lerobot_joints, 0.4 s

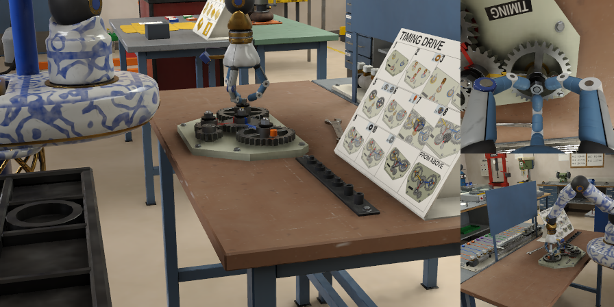R joints -52 45 -40 114 48 38 -69, 454 145 65, 0 0 -100, 64 77 0, 27, tips 0 -21 132, 19 11 133, -18 11 132. Torso joints 577. Base. Camera 34 -1599 452, 21 94 -28, 97 -22 -3
{"j1.pos": -52.1, "j2.pos": 45.1, "j3.pos": -39.9, "j4.pos": 114.4, "j5.pos": 47.7, "j6.pos": 38.0, "j7.pos": -69.3, "grip.pos": 19, "thumb_x.pos": 0.0, "thumb_y.pos": -21.3, "thumb_z.pos": 132.5, "index_x.pos": 18.8, "index_y.pos": 11.1, "index_z.pos": 132.9, "middle_x.pos": -18.1, "middle_y.pos": 10.8, "middle_z.pos": 132.3, "t1.pos": 577.1, "forward.pos": 0.0, "left.pos": 0.0, "turn_left.pos": 0.0}

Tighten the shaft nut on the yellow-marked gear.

{"j1.pos": -43.4, "j2.pos": 41.2, "j3.pos": -28.7, "j4.pos": 114.2, "j5.pos": 35.4, "j6.pos": 33.5, "j7.pos": -112.6, "grip.pos": 19, "thumb_x.pos": 0.0, "thumb_y.pos": -21.2, "thumb_z.pos": 132.5, "index_x.pos": 18.6, "index_y.pos": 11.0, "index_z.pos": 133.0, "middle_x.pos": -18.2, "middle_y.pos": 10.9, "middle_z.pos": 132.2, "t1.pos": 577.9, "forward.pos": 0.0, "left.pos": 0.1, "turn_left.pos": 0.0}
